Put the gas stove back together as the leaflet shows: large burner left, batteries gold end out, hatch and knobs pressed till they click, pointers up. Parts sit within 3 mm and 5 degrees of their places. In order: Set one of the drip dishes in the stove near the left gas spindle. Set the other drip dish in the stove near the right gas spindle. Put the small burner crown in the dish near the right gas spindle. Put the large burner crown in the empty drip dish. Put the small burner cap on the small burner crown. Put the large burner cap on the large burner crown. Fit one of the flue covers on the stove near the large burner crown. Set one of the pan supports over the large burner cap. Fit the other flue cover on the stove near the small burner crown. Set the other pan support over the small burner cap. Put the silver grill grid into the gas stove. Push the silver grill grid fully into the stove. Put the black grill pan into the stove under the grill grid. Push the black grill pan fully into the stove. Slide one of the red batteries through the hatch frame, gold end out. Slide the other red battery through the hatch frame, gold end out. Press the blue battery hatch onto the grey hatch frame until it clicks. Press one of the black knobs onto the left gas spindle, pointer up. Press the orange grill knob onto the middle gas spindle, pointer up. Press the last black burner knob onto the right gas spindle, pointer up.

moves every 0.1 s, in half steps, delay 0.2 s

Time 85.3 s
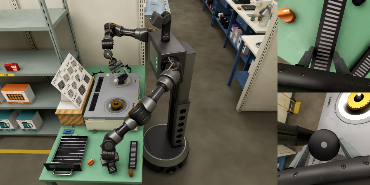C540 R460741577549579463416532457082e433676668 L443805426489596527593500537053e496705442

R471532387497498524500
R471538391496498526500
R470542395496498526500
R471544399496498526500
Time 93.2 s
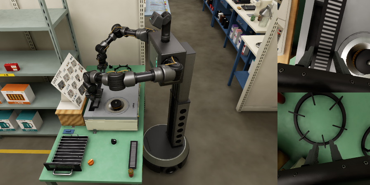C540 R397797672488599509559500581030e446692696 L411761533501596529600500497053e463676484

hold
hold
L476504497497500512500
L452508494495500521500
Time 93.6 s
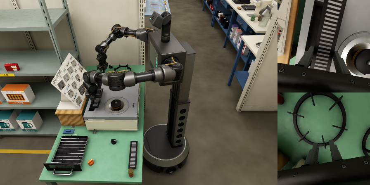C540 R397797672488599509559500581030e445693696 L411761533501596529600500497053e463676484

L448514493494500525500
L460516495495500521500
L478512497499500514500
L492504498
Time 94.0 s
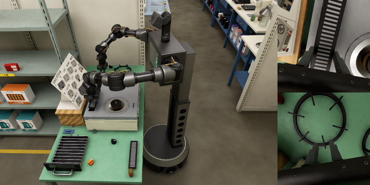C540 R397797672488599509559500581030e445692696 L404763532492596527600509496053e462678485

hold
hold
hold
L500502502
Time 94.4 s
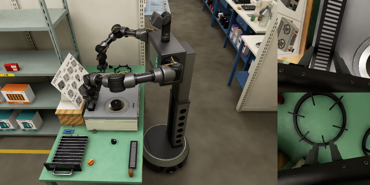C540 R397797672488599509559500581030e445692696 L400765531484595526598517496053e463679484

L502506502
L502510500498500500500
L502510500
L502508502
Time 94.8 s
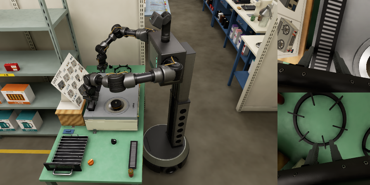C540 R397797672488599509559500581030e445692696 L400766532484595526598517496053e462680484

L503504507
L502502511502500500500
L502502511
L502504509504500499500
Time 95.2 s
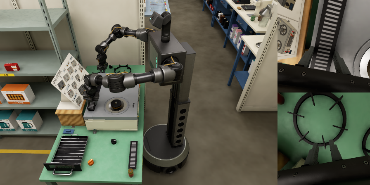C540 R397797672488599509559500581030e445692696 L401767532484596525598517496053e462681485

L503506505508500500500
L506506501
L508502502506502501500
L510500500502502498500
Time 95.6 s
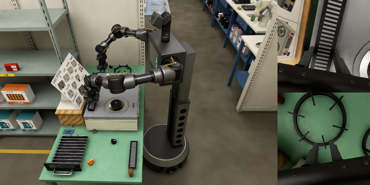C540 R397797672488599509559500581030e445692696 L401769533484595528598517497053e462682484

L510500500501500494500
L507502497499500487500
L505504497499500477500
L505506497499500477500
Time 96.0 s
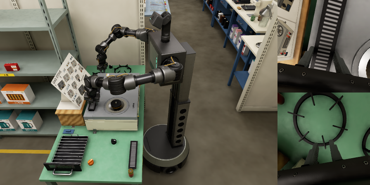C540 R397797672488599509559500581030e445692696 L402769533485594530599516497053e463683482

L502506498500500482500
L500506498501500488500
L498506498499500494500
L498506498
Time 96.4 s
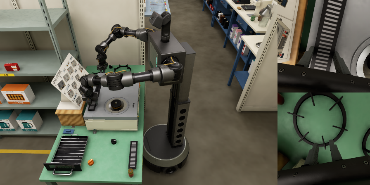C540 R397797673488599509559500581030e446692696 L402770533498596530600503497053e460683492

L498502498
hold
hold
L500502500500500500510
hold
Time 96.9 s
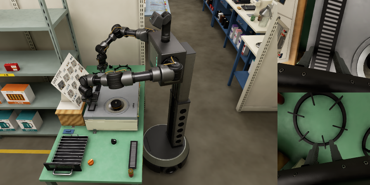C540 R397797672488599509559500581030e445692696 L401771533501596529600500497053e459684496

hold
hold
R498508500 L500494498
R496526499500498502500 L501480496
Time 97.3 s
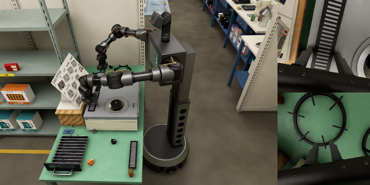C540 R397797672488599509559500581030e445692696 L401771533501596529600500497063e459684496

R494540501 L499464496
R495546503500498500500 L499458494
R495542503 L507458477498500502511
R497534503 L525458442492498500500e519452443
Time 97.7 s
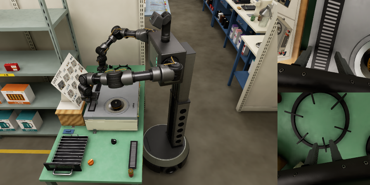C540 R396803673488599509558500581030e445695695 L401766532501596529600500497063e459682495

R498520502 L542462411485496501500
R500508498 L559472398484496500500
L571486401484498500500
L574496406485498501500
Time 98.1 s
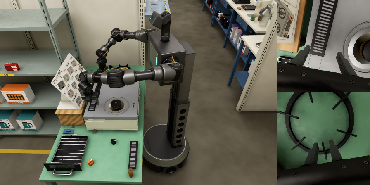C540 R396809673488599509558500582030e444700692 L407758520500598522600501498074e463673485

L577504410485498501500
R500500502 L578512413486498499500e554488420
L580518415486498499500e555490428
L582522416488498499500
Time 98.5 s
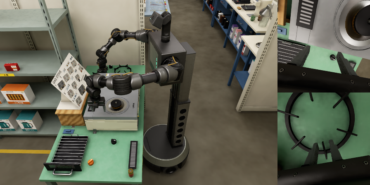C540 R396809673488599509558500582030e444700692 L422758501498599512600502500074e473669466

L583526418490500500500
L581530421492500498500
L580536423492500498500
L582540426494500499500
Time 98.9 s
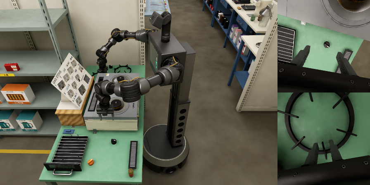C540 R396809673488599509558500582030e444700692 L439762483498600504600502500074e485668451

L581544428494502499500e567516447
L581548428
L577550431498502500500
L578556433498502500500e578548453
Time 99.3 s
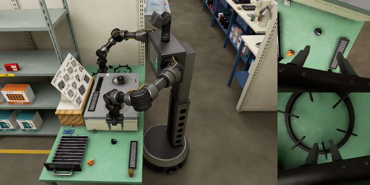C540 R396809673488599509558500582030e444700692 L455771468499600500600501500074e498672439

L576562435498504498500e579550456
L573566436500504498500
L566566443
R500500500 L555558455500502500500e557542482
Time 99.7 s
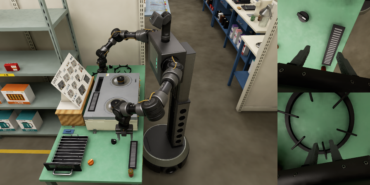C540 R396809673488599509558500582030e444700692 L471783455499600499600501498074e514681429

L537542469500502500500
L518520483
hold
hold
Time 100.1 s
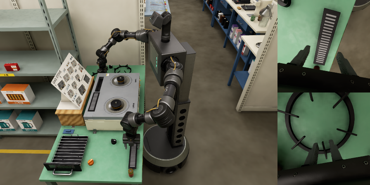C540 R396809673488599509558500582030e444700692 L481793446500600500600500496074e525688425

L500500502
R500500500500500500470
hold
hold
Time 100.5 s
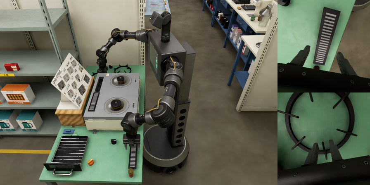C540 R396809673488599509558500582030e444700692 L481794446500600499600500496074e526689425

hold
hold
hold
R500496500 L500502500
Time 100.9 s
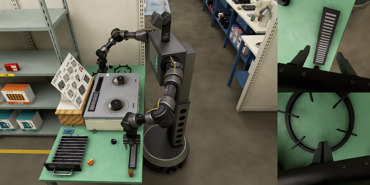C540 R396809673488599509558500582003e444700692 L481794446500600499600500496074e526689425

R502468500500496500500 L500518500
R502434498500492500500 L500538502
R508402493500482498500 L502550502
R515388487501472496500 L502552502502500500500
R521382480501464496500e514422528 L500550500
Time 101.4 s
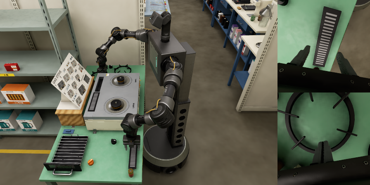C540 R396805673488599508556500583003e445696694 L481796446500600499600500496074e525691425

R522384474501462496500 L500548500
R525390469501464496500 L500538500
R527392463501464496500 L500530500
R529394453501462496500 L500516500
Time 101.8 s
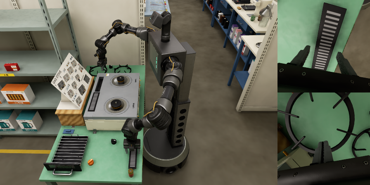C540 R399783670489599506538499592003e448682700 L481807447500600500600500496074e521696427

R532396446500462498500e506438493
R534402440500462498500e503426484
R537404434498462498500e503424478
R536408428498464498500e501424469
